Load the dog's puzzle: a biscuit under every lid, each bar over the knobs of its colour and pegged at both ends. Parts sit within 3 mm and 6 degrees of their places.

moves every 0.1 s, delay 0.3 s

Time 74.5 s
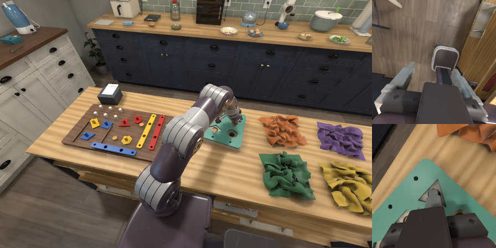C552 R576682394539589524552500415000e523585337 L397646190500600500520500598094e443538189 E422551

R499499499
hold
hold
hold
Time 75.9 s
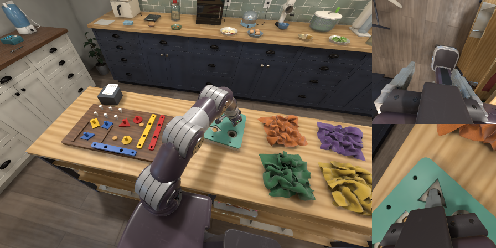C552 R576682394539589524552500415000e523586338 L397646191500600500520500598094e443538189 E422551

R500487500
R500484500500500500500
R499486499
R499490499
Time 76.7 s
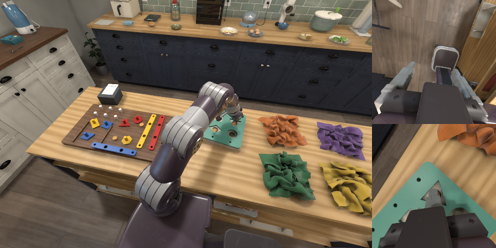C552 R576676395539589524553500415000e522582337 L397646190500600500520500598094e443538189 E422551

R496486499500499500540
R485478499499497501540
R473474499499495501517
R459475499499492502500
R449481498498490503500
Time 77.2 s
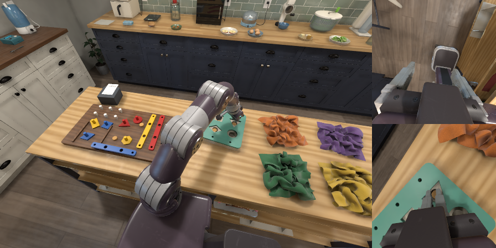C552 R575673394538589524553500415040e520578335 L396645190500600500520500598094e442538189 E422551

R444487498497489503500
R443492497497489503500
R441495496497488503500
R441497495497488504500
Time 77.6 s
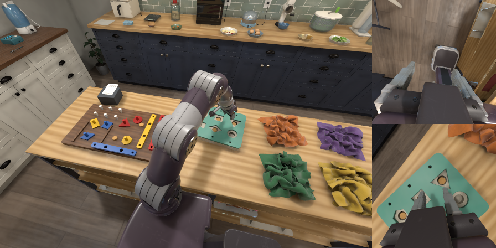C552 R558664394533591526563500422044e511567332 L397646191500600500520500598094e443538189 E422551

R441499494497488504500
R442500494497489503500
R442500494497488503500
R441500493497488503500
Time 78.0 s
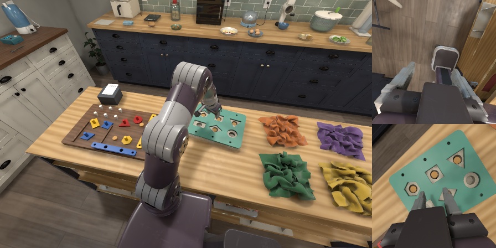C552 R534662393525593528575500434044e500560330 L397646191500600500520500598094e443538189 E422551

R441500492496488503500
R441500491496488502500
R442500491496488502500
R443500490497488503500
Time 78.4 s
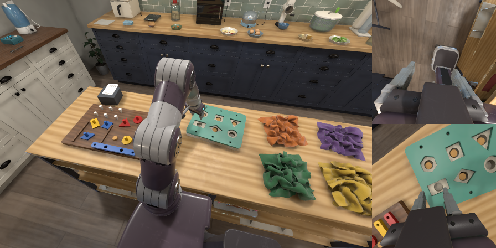C552 R511663390518595527585499447044e490557328 L397646191500600500520500598094e443538189 E422551

R443500490497488503500
R443500489496488502500
R443500488496489502500
R442500488496489502500
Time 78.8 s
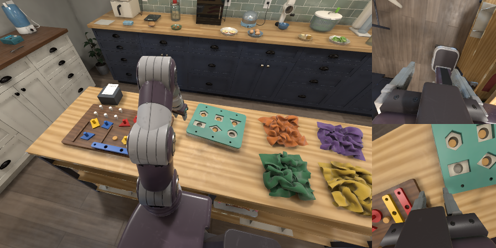C552 R487663387511596525592499462044e480555327 L397646191500600500520500598094e443538189 E422551

R443500488496488502500
R443500487496488502500
R444500486496488502500
R445500485496488501500
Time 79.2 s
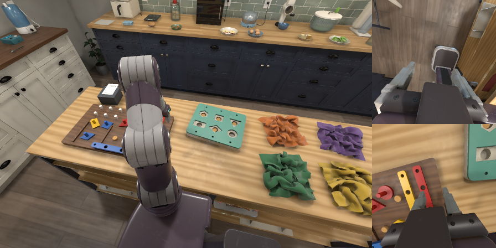C552 R464663382506598521597499477044e470555326 L397646191500600500520500598094e443538189 E422551

R445500485496488501500
R444500485496488501500
R444501485496488501500
R445502484496488501500
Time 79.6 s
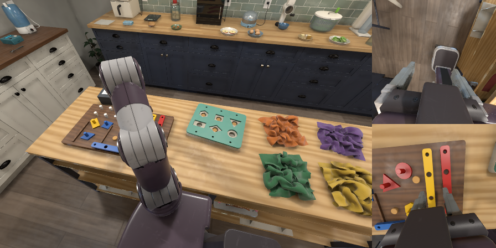C552 R441663377502599517600499494044e459556324 L397646191500600500520500598094e443538189 E422551

R447504483496489501500
R448506483497489500500
R455508485497490500500
R464511487497492501500
